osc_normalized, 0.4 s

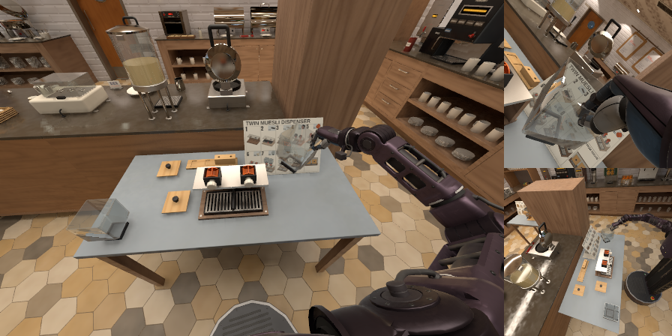R 533 -355 334, 37 11 -92, 89 24 38, 0, tips 11 33 104, 20 41 105, 5 45 105, -9 36 47, -18 35 43. Base. Head -14 46. Camera 129 -24 713, 68 -17 -72, -25 -97 0

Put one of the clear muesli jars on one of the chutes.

[0.121, 0.482, 0.194, -0.007, 0.037, 0.304, 1.00, 0.000, 0.000, 0.000, 0.000, 0.000, 0.000, 0.000, 0.000, 0.000, 0.000, 0.000, 0.000, 0.000, 0.000, 0.000, 0.000, 0.000, 0.000, 0.000, 0.000]
